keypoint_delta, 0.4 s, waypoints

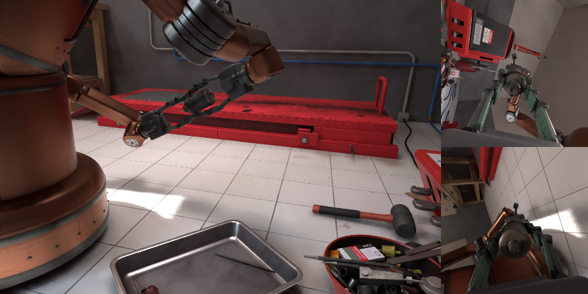R -66 175 1013, -75 48 46, 44 88 -20, 70. L -111 202 1030, 80 -47 -37, -43 -88 20, 54. Camera 535, 0 31 95, 100 -1 0

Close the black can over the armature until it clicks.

R476505463554486567553487567 L501499500502507498495490501
